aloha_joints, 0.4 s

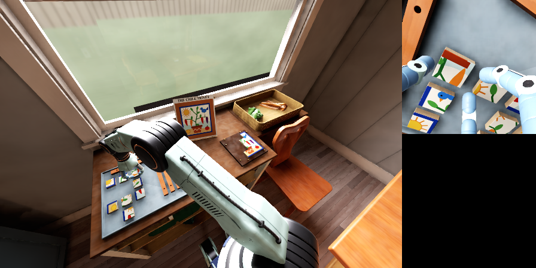R joints -30 51 67 -6 55 -146, 526 317 48, -1 0 -100, -100 2 1, 50, tips 0 -52 146, 20 11 146, -20 12 147. Torso joints 248. Base. Camera 45 172 717, 61 -33 -72, -48 -88 0
[-0.521, 0.894, 1.164, -0.098, 0.954, -2.548, 0.35, 0.000, -0.052, 0.146, 0.020, 0.011, 0.146, -0.020, 0.012, 0.147, 0.248, 0.000, 0.000, 0.000]

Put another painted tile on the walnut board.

[-0.526, 0.902, 1.155, -0.094, 0.948, -2.554, 0.35, 0.000, -0.052, 0.146, 0.020, 0.011, 0.146, -0.020, 0.011, 0.146, 0.248, 0.000, 0.000, 0.000]
